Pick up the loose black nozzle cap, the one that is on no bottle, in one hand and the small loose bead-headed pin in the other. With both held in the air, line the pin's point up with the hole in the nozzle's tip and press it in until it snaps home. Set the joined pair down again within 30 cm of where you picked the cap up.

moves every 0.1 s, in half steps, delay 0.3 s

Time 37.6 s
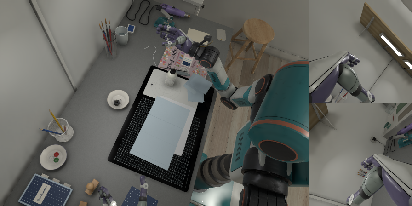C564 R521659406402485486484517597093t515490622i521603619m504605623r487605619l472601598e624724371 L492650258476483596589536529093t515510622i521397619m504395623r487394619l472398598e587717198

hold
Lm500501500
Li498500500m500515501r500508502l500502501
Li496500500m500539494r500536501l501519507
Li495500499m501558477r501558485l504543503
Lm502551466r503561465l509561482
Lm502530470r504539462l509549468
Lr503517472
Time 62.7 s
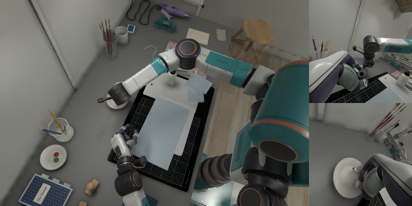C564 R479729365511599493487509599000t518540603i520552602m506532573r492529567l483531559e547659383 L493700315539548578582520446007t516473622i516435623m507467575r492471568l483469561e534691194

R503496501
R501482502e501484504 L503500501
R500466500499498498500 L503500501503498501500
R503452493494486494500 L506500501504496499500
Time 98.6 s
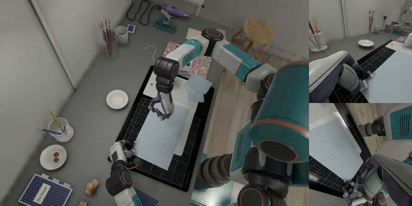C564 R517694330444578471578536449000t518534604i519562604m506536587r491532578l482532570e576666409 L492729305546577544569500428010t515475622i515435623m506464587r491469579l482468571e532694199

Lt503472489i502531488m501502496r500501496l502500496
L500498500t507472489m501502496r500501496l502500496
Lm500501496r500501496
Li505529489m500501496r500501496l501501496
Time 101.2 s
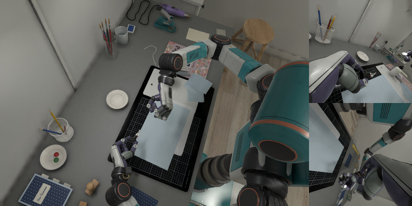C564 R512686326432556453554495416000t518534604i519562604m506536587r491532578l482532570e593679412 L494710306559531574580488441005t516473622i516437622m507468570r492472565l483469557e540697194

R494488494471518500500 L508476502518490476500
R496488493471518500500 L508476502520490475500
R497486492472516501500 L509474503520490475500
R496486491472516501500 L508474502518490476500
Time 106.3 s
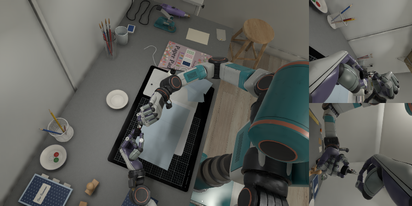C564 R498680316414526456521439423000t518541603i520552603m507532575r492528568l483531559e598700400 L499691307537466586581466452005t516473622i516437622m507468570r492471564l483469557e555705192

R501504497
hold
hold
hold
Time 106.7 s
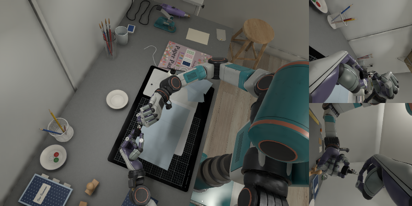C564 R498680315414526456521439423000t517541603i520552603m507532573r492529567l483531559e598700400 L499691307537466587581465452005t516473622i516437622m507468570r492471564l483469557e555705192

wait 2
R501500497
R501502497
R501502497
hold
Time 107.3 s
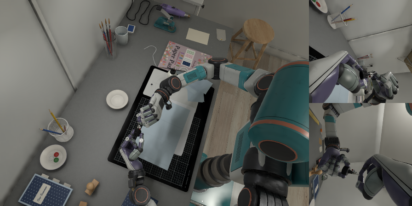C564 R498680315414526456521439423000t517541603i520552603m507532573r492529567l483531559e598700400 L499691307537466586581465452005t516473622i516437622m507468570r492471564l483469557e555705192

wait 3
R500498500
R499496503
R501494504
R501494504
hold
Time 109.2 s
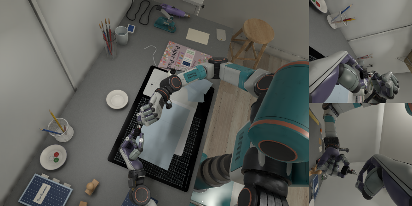C564 R498680315414526456521439423000t518540604i520552603m507532572r492529566l483531558e598700400 L499691307537466586581465452005t517473622i516437622m507468570r492471564l483469557e555705192

hold
hold
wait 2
R501502497
R501504497
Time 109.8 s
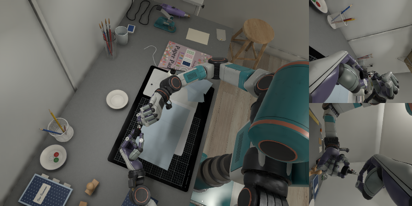C564 R498680315414526456521439423000t518540604i520552602m507532572r492529566l483531558e598700400 L499691307537466586581465452005t516473622i516437622m507468570r492471564l483469557e555705192

R499504496
R499504496
hold
hold
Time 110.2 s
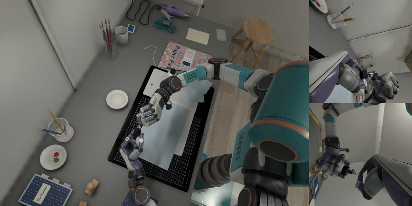C564 R498680315414526456521439423000t517540604i520552602m507532572r492529566l483531558e597701399 L499691307537466587581465452005t516473622i516437622m507468570r492471564l483469557e555705192

hold
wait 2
R501500502
R501496502t501503498i501497498
Rt500501499i500499499r500500499l501500500
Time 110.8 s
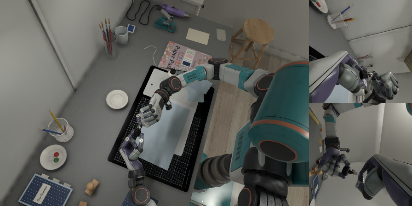C564 R498681315414526456521439423000t517540604i520553603m507532572r492529566l483531558e597701399 L499691307537466587581465452005t516473622i516437622m507468570r492471564l483469557e555705192

R500498500t500499500i500501500r500500501l501500500
Rr499500500l500500501
Rt500497502i499504501m500501503r500500503l500500502
Rt500494501i499507502r500502505l500499505
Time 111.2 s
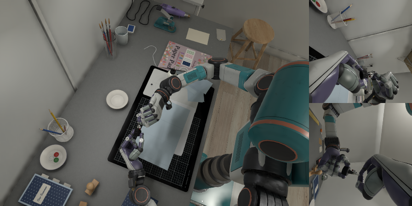C564 R498680315414526456521439423000t517540604i520553602m507532572r492529567l483530558e598700400 L499691307537466586581466452005t516473622i516437622m507468570r492471564l483469557e555705192

Rt501493500i499508502m500502510r500502505l500501507
Rt500496499i499505501m500502507r500502505l500501505
Rm499502506l500501503
Rt500501500m499501503r500501503l500501502
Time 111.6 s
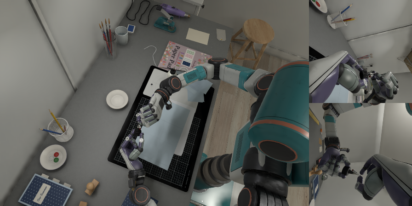C564 R498680315414526456521439423000t517534604i519560604m507534579r492531572l482530564e598700400 L499691307537466586581466452005t516473622i516437622m507468570r492471564l483469557e555705192

Rm500501503l500501502
R504498502m500501503r500500503l500501505
R510496505m500501503
R514496507
R516494506m500501502
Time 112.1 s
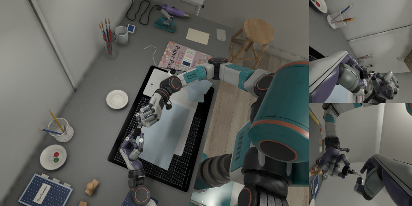C564 R498680315414526456521439423000t517534604i518562605m506535584r492532576l482532567e598700400 L499691307537466586581466452005t516473622i516437622m507468570r492471564l483469557e555705192

R510496505
R504498502m500500501
hold
hold
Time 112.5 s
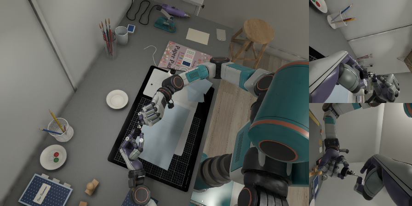C564 R501679317414526456521439423000t517534604i518562605m506536586r492532578l482532570e601700401 L499691307537466586581466452005t516473622i516437622m507468570r492471564l483469557e555705192

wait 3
R512496507e511492510 L501510490493502504500
R525490512e523486516 L500522481488502510500
R531476518e526480521 L496528486480504518500
R528464525e522474526 L492530495476504522500
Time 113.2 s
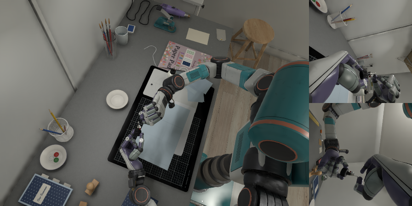C564 R502679317414526456521439423000t517534604i518562605m506536587r492532578l482532570e601699402 L499692306538468587581466452005t516473622i516437622m507468570r492471564l483469557e555704191

R520454527e516466528 L487526506473504525500
R515450523e509466525 L490522514473504525500
R511458517e503472519 L489520517473504525500
R505472511e500482512 L489522517473504525500
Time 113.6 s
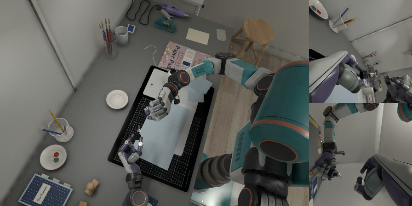C564 R508672322414526456521439423000t517534604i518562605m506536587r492532578l482532570e606693407 L498699305544489589584471455005t516473622i516437622m507468570r492471564l483469557e550699188

R502486506e501492504 L487522516473504525500
R503494501e500498500 L488522515473504525500t502471488i505530489
L489522517473504525500
L490520518473504525500
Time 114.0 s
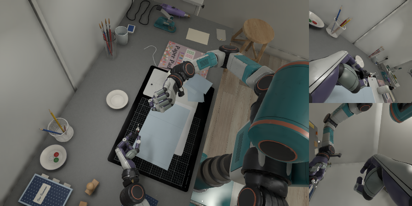C564 R510665325414526456521439423000t517534604i518562605m506536587r492532578l482532570e607689410 L495705309546516587588479457005t516473622i516437622m507468570r492471564l483469557e541692189

L490520518473504525500
L490522518473504525500
L490522518473504525500
L490522518471504526500e477502527
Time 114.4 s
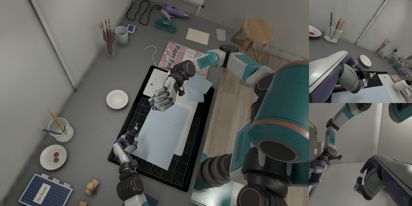C564 R510665325414526456521439423000t517534604i518562605m506536587r492532578l482532570e607689410 L493710312544538581590486458005t515473622i516438622m507468570r492471564l483469557e534689192

L491522520471504526500
L490524518473504525500
L494532516477504520500
L494538513482502516500
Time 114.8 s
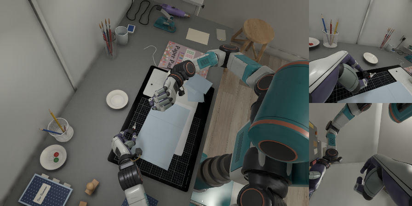C564 R510665325414526456521439423000t517534604i518562605m506536587r492532578l482532570e607689410 L491717317536564568590495457005t515473622i516438622m507468570r492471564l483469557e529690198

L497540507489502509500
L501536502
L502526499
L502516499
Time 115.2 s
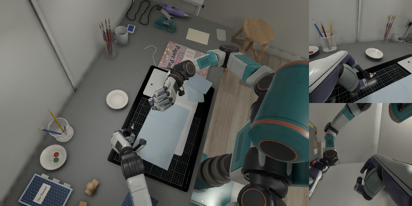C564 R510666325414526456521439423000t517534604i518562605m506536587r492532578l482532570e607689410 L489724319529576558589500455005t515473622i516438622m507468570r492471564l483469557e528693203

L500508500
hold
hold
hold
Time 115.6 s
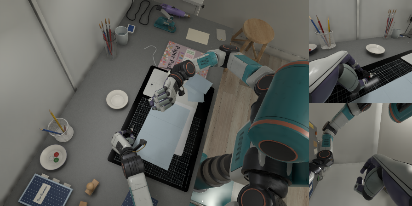C564 R510665325414526456521439423000t517534604i518562605m506536587r492532578l482532570e607689410 L489730319529577557589500455005t515473622i516438622m507468570r492471564l483469557e529694204

hold
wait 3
L500500500
hold
hold
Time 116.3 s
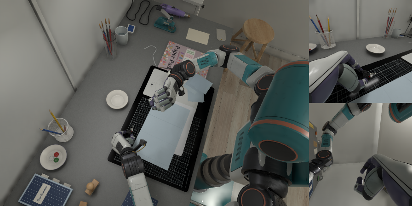C564 R510665325414526456521439423000t517534604i518562605m506536587r492532578l482532570e607689410 L489730319529577557589500455005t515473622i516438622m507468570r492471564l483469557e529694204

Lt501484495i502515496r500500499
Lt500499500i500499500r500500501l500500501
Lt500501500r499500500l500500499
Lr500500499l501500500
Lt500501500i500501500r500500499l501500500
L500498500i500499500
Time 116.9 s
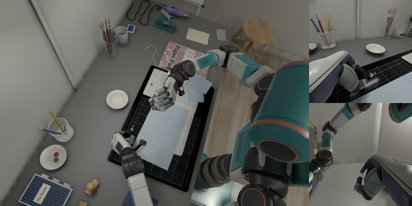C564 R510665325414526456521439423000t517534604i518562605m506536587r492532578l482532570e607689410 L489730319529577557589500455007t515474622i515436622m507468570r492471565l483469557e529694204

Lt500504499i499495500m500500501r500500501l500500501
Lt500507499i499490500m500500506r500500505l499500505
Lt500507500i500489501m499498510r499499509
Lt500503500i500493500m500499507l500499509
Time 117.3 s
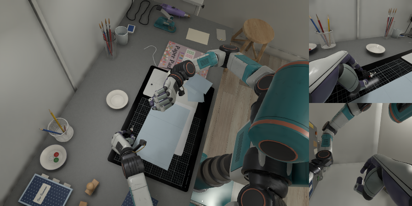C564 R510665325414526456521439423000t517534604i518562605m506536587r492532578l482532570e607689410 L489730319529577557589500455010t515476622i515435623m507468570r492471564l483469556e529694204

Lm499496510r499498508l500499507
Lt500499500l500499507
L499494498m500497506l500499502
L497484492m500499503l500499504
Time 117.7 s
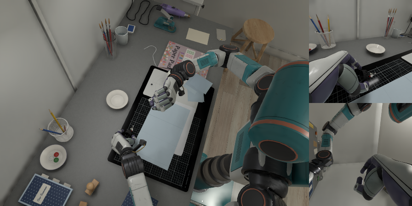C564 R510665325414526456521439423000t517534604i518562605m506536587r492532578l482532570e607689410 L489730319529577557589500455022t515482622i515424623m507467580r491470574l482469565e529694204

L494474487r500500501l500499502
L492466484
L490454478m500500501l500500501
L487442473l500500501
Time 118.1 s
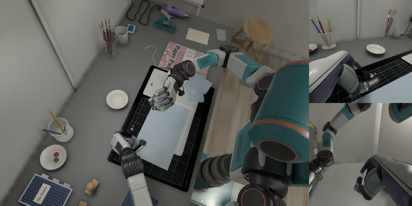C564 R510665325414526456521439423000t517534604i518562605m506536587r492532578l482532570e607689410 L488727318529577557589500455023t515481622i515424623m506464586r491469577l482468569e528693202

L485438469
L487444473l500500501
L490454478
L495468484e496474486
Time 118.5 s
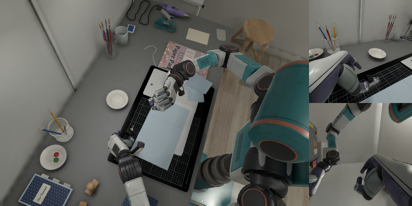C564 R510665325414526456521439423000t517534604i518562605m506536587r492532578l482532570e607689410 L486717313529577557589500455023t515481622i515424623m506464587r491469578l482468570e527686198

L496482491
L498492497
L500498500
hold
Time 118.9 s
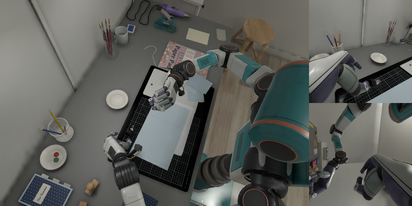C564 R510665325414526456521439423000t517534604i518562605m506536587r492532578l482532570e607689410 L484708308529577557589500455023t515481622i515424623m506464587r491469579l482468570e526681194

hold
hold
hold
hold
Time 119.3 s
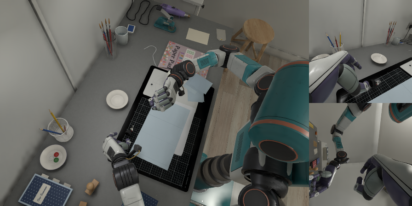C564 R510666325414526456521439423000t517534604i518562605m506536587r492532578l482532570e607689410 L483708308529577557589500455023t515481622i515424623m506464587r491469579l482468570e526681194

hold
hold
hold
hold
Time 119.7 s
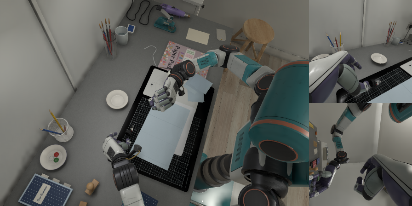C564 R510665325414526456521439423000t517534604i518562605m506536587r492532578l482532570e607689410 L483708308529577557589500455023t515481622i515424623m506464587r491469579l482468570e526681194

hold
hold
hold
hold
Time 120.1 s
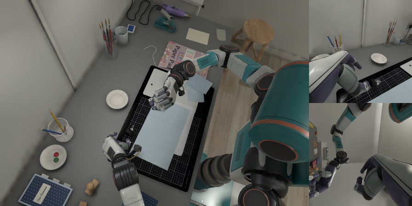C564 R510665325414526456521439423000t517534604i518562605m506536587r492532578l482532570e607689410 L483708308529577557589500455023t515481622i515424623m506464587r491469579l482468570e526681194

done
